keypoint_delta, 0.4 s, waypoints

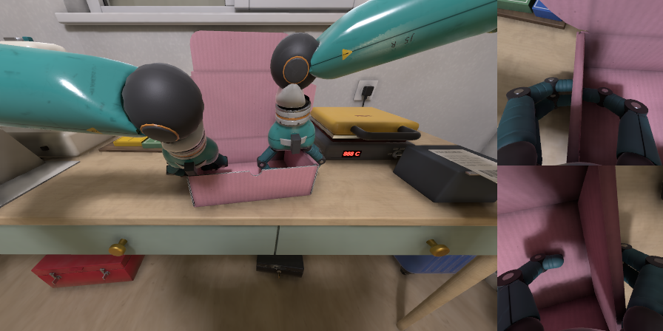R 97 226 333, 12 97 21, 99 -13 0, 44, tips 0 -30 126, 12 31 130, -12 31 130. L -111 209 329, -12 74 66, 99 2 16, 5, tips 0 9 126, 12 -13 129, -12 -13 128. Base. Head 0 31. Camera 989, 0 52 85, 100 0 0

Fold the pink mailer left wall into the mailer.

R502513498503502499511497499t500498504i500500500m500499500 L501520499498500501507500503t500492494i500512495m500511496 B500500500
